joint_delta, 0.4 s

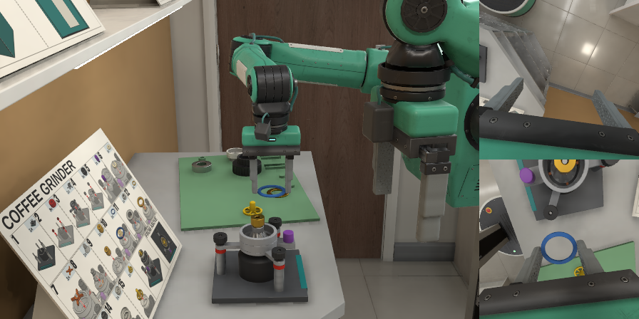R joints 98 12 -89 102 -82 91 10, 482 61 1023, 0 0 -100, 99 -17 0, 55. L joints 166 80 -137 100 -74 116 -162, 430 559 1201, 0 0 -100, 0 100 0, 110. Torso joints 607. Camera 674 1087 1457, -12 -93 -34, -99 13 -3

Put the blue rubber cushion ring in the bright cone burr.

R510369511313501518374496 L500499500501501500501500
